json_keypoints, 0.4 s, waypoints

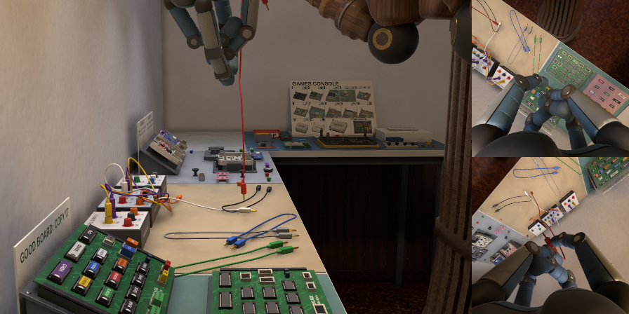R 437 -87 526, 42 3 -91, 90 8 42, 0, tips 0 20 148, 15 0 176, 0 -24 107, -12 0 176. L 542 365 366, -23 -29 -93, -95 25 15, 0, tips 0 -20 150, 20 0 179, 0 24 108, -20 0 179. Base. Camera 581 1174 383, -6 -98 -18, -100 6 0
{"right": {"points": [386.3, -91.4, 634.9, 428.0, -88.2, 522.0, 446.0, -86.6, 530.5], "thumb": [0.0, 20.1, 147.6], "index": [14.5, 0.1, 176.1], "middle": [0.0, -24.1, 107.3], "ring": [-12.0, -0.4, 175.5]}, "left": {"points": [569.0, 400.0, 477.7, 532.1, 367.5, 367.8, 551.2, 362.5, 364.7], "thumb": [0.0, -19.7, 150.1], "index": [19.5, -0.4, 179.0], "middle": [0.0, 23.6, 107.7], "ring": [-19.8, 0.0, 178.9]}, "base": [0.0, 0.0, 0.000]}

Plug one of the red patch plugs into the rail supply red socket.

{"right": {"points": [386.3, -91.3, 635.0, 428.0, -88.1, 522.1, 446.0, -86.6, 530.6], "thumb": [0.0, 25.8, 141.0], "index": [3.6, 0.4, 169.2], "middle": [0.0, -25.6, 113.0], "ring": [-1.1, -0.1, 168.8]}, "left": {"points": [568.9, 400.1, 477.7, 532.0, 367.6, 367.8, 551.1, 362.6, 364.7], "thumb": [0.0, -25.6, 141.5], "index": [20.3, -0.3, 179.1], "middle": [0.0, 25.6, 112.9], "ring": [-19.9, -0.3, 178.2]}}
